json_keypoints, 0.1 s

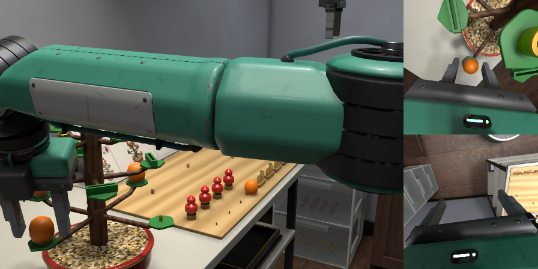R 410 -406 343, 0 0 -100, 0 100 0, 110. L 595 612 158, 12 -23 -97, -90 -44 0, 48. Base. Camera 184 998 431, 41 -87 -28, -91 -42 -1
{"right": {"points": [410.7, -406.2, 462.7, 410.5, -471.2, 342.7, 410.3, -341.2, 342.7]}, "left": {"points": [581.1, 640.3, 273.5, 564.7, 597.2, 157.6, 625.3, 627.2, 157.6]}, "base": [0.0, 0.0, 0.000]}

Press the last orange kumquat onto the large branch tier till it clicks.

{"right": {"points": [410.5, -406.4, 462.7, 410.3, -471.4, 342.7, 410.2, -341.4, 342.7]}, "left": {"points": [580.5, 639.9, 273.4, 564.1, 596.9, 157.6, 624.7, 626.8, 157.5]}}
